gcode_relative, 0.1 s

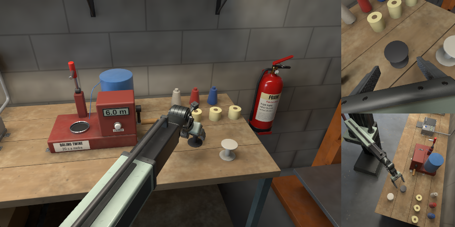R 501 715 19, 34 53 -77, 85 -53 0, 94. Camera 261 -150 707, 14 83 -55, 99 -15 1

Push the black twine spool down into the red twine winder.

G91 G1 X3.6 Y4.1 Z-5.1 A-1.3 B0.8 C0.0 S94.3
